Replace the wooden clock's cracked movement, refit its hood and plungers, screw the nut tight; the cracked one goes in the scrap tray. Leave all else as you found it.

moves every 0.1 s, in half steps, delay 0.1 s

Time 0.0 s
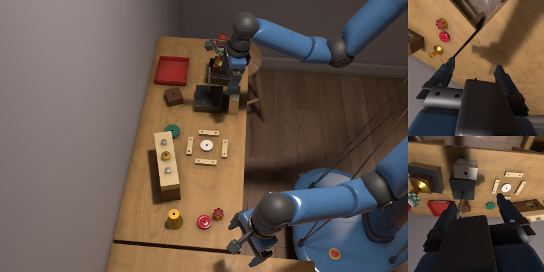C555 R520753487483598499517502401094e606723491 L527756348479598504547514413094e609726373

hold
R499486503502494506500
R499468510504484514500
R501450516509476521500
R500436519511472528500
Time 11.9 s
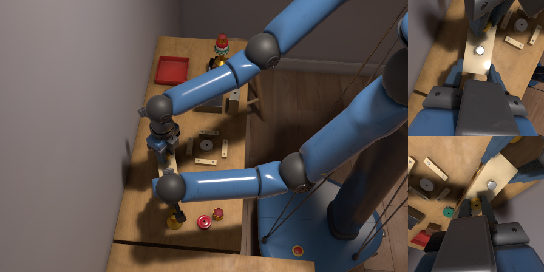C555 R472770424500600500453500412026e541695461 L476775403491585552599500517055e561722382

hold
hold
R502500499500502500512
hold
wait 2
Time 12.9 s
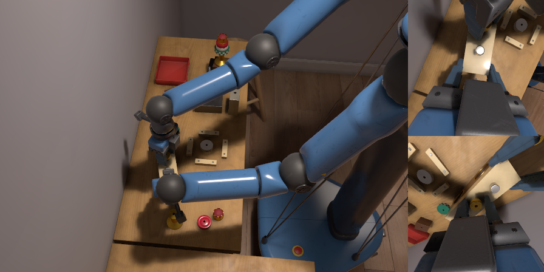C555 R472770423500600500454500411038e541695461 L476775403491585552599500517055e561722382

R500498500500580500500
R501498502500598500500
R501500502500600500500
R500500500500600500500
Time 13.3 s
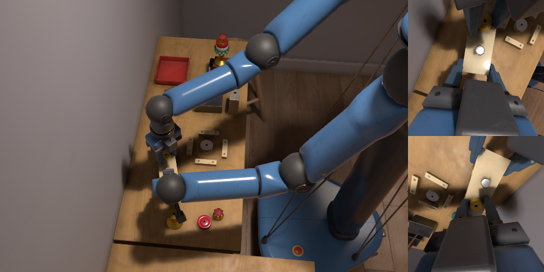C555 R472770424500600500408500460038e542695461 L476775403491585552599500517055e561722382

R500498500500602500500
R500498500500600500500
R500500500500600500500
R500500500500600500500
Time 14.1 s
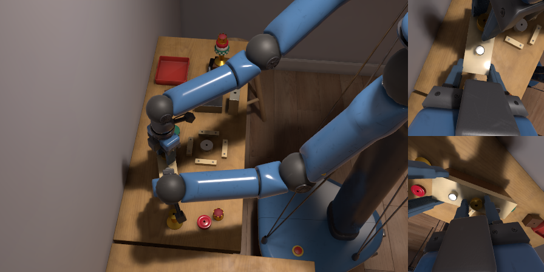C555 R472770424500600500450500586038e541695461 L476775403491585552599500517055e561722382

R502498499500600500500
R500500500500600500500
R500500500500600500500
R501498502498600501500
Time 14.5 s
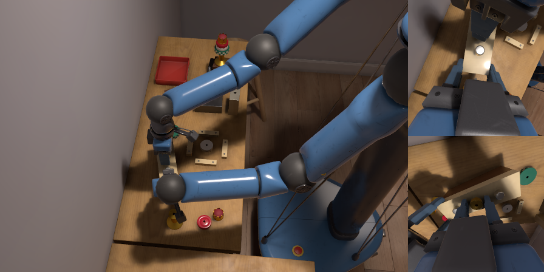C555 R472770424500600500524500597038e541695460 L476775403491585552599500517055e561722382

R501498502498602501500
R500500500500602500500
R500500500499600498500
R502500499500600500500
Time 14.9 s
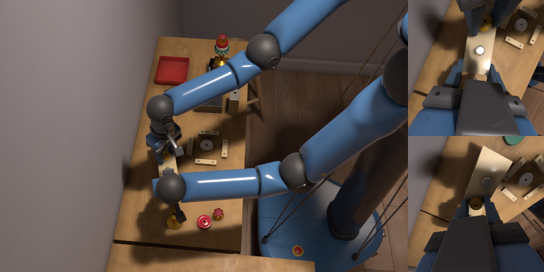C555 R472770424500600500585500553038e541695461 L476775403491585552599500517055e561722382

R500500500500600500500
R500498500500600500500
R500498500500600500500
R502498499500600500500
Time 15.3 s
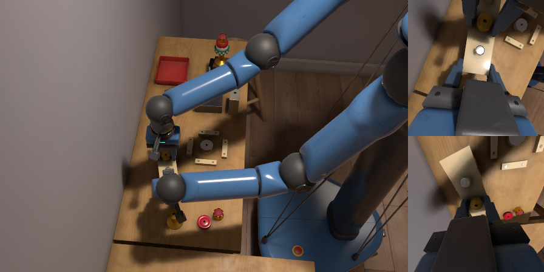C555 R472770424500600500598500479038e541695461 L476775403491585552599500517055e561722382

R502500499500594500500
R501500502500558500500
R500498500500520500500
hold
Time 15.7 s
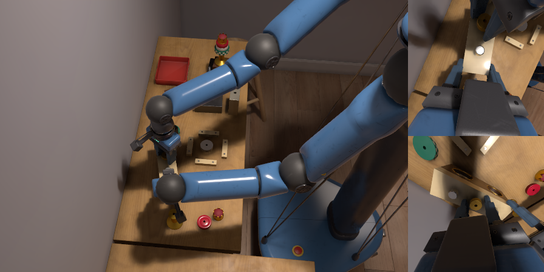C555 R472770424500600500572500431038e541695461 L476775403491585552599500517055e561722382

hold
R501500502500498500462
hold
hold
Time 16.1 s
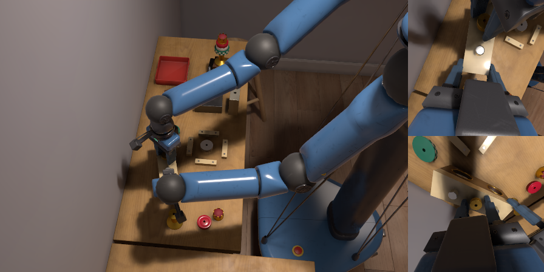C555 R472770424500600500573500431038e541695461 L476775403491585552599500517055e561722382

hold
hold
hold
R500498500500494500500
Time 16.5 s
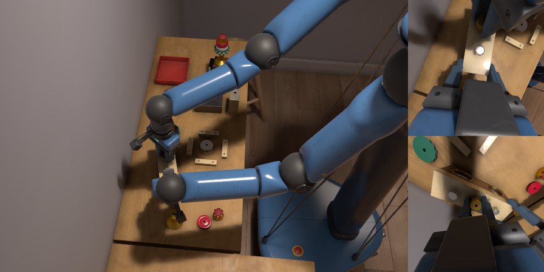C555 R472770424500600500573500431027e541695461 L476775403491585552599500517055e561722382

R500498500498458501500
R502498499498420501500
R502498499500402500500
R502498499500400500500
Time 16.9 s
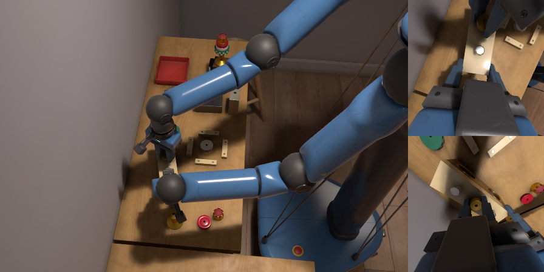C555 R472770424500600500597500475027e541695461 L476775403491585552599500517055e560722382

R502498499500400500500
R502498499500398500500
R502498499500398500500
R502498499500400500500
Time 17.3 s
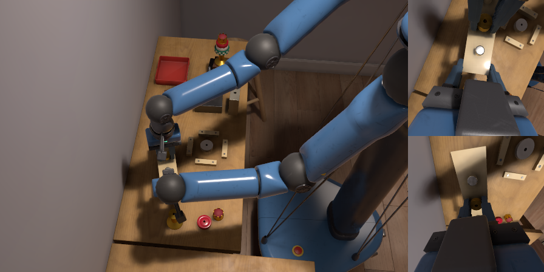C555 R472770424500600500591500541027e541695461 L476775403491585552599500517055e560722382

R502498499500400500500
R502498499500398500500
R502498499500398500500
R502498499500400500500
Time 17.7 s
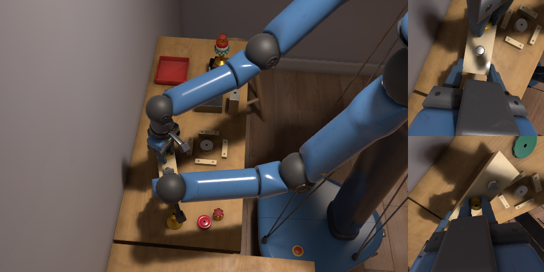C555 R472770424500600500527500596027e541695461 L476775403491585552599500517055e560722382

R502498499500400500500
R502498499500400500500
R502498499500400500500
R500498500500400500500
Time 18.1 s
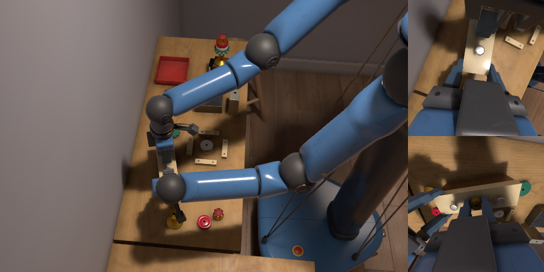C555 R472770424500600500453500588027e541695461 L476775403491585552599500517055e561722382

R500498500500398500500
R500498500498400501500
R502498499498400501500
R502498499500400500500
